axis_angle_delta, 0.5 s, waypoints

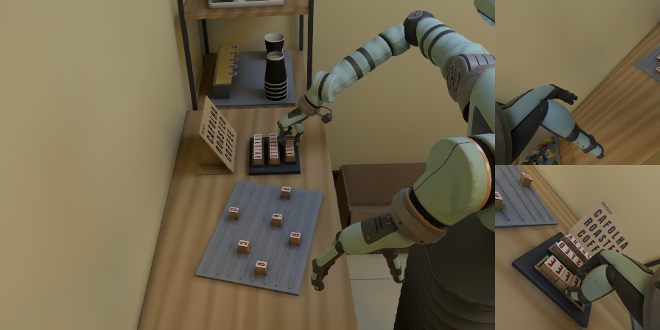R 450 -449 44, 2 0 -100, 100 0 2, 8, tips 12 24 104, 13 52 105, 6 38 53. L 390 324 392, 0 0 -100, -100 0 0, 81, tips 13 10 103, 18 -89 104, 3 -89 105. Base. Camera 491 738 903, 6 -78 -62, -100 -3 -6

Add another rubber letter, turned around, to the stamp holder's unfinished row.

right position: 0.0 0.0 -1.0; rotation: 0.46 0.85 -0.27 0.1; gripper: 0.0; thumb: 0.4 2.8 -1.2; index: 0.5 -2.6 -1.3; middle: 0.0 0.0 0.0
left position: 0.1 0.0 -0.1
base: 0.0 0.0 0.0
